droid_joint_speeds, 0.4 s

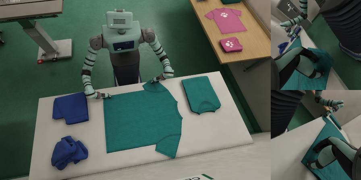R joints 41 39 -5 92 120 -123 -19, 507 -239 13, 1 0 -100, 1 100 0, 37, tips 12 13 105, 18 62 105, 3 62 105. L joints 28 34 6 109 129 -138 -6, 430 251 13, 0 0 -100, 1 100 0, 34, tips 12 -16 104, 18 -62 105, 4 -63 105. Torso joints 177. Base. Camera 930 -35 1147, -37 6 -93, 18 98 0

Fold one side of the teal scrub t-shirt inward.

[0.00, 0.00, -0.01, 0.02, 0.00, 0.01, 0.02, 0.70, 0.001, 0.005, 0.000, 0.000, -0.012, 0.000, 0.000, -0.007, 0.000, 0.00, -0.01, -0.01, 0.02, -0.01, 0.01, 0.01, 0.72, -0.001, -0.011, 0.000, 0.000, 0.012, 0.000, 0.000, 0.011, 0.000, 0.000, 0.000, 0.000, 0.000]
